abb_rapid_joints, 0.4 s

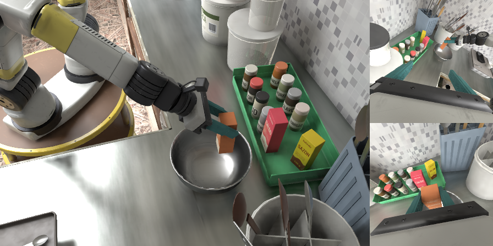R joints -10 22 -4 99 46 22 111, 740 -9 216, 62 44 -65, 58 -82 0, 44. L joints 35 -5 -16 100 46 85 94, 453 358 366, 58 -54 -61, -54 -82 21, 110. Camera 892 -503 846, -32 55 -77, 87 49 -1
T_ROB_R: MoveAbsJ [-10.3,21.7,-3.8,99.3,45.9,22.2,111.2], vmax, fine, tool0;
T_ROB_R: g_MoveTo 43.9;
T_ROB_L: MoveAbsJ [35.1,-4.8,-15.9,99.8,45.7,84.6,93.7], vmax, fine, tool0;
T_ROB_L: g_MoveTo 110.0;

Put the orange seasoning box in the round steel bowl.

T_ROB_R: MoveAbsJ [-7.2,20.7,-0.8,103.5,49.8,20.0,105.8], vmax, fine, tool0;
T_ROB_R: g_MoveTo 35.8;
T_ROB_L: MoveAbsJ [35.1,-4.8,-15.8,99.8,45.7,84.5,93.7], vmax, fine, tool0;
